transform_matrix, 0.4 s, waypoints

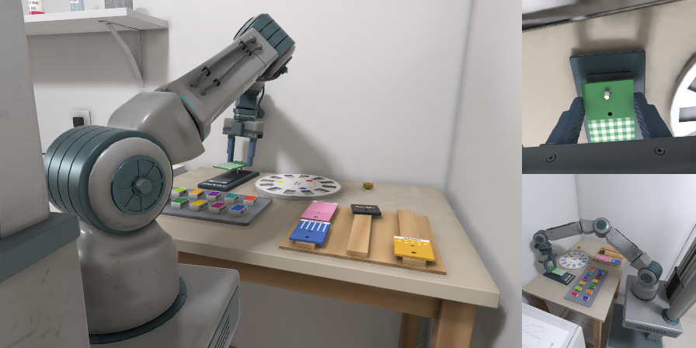R 693 3 51, -7 9 -99, -23 -97 -7, 54. Base. Camera -296 -246 255, 96 18 -23, 19 -98 1
matrix: 0.971 -0.231 -0.067 0.693 -0.224 -0.970 0.089 0.003 -0.085 -0.071 -0.994 0.051; gripper: 0.054
base: 0.000 0.000 0.000

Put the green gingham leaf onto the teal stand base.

matrix: 0.973 -0.230 -0.019 0.693 -0.230 -0.973 0.005 0.004 -0.019 -0.001 -1.000 0.031; gripper: 0.045
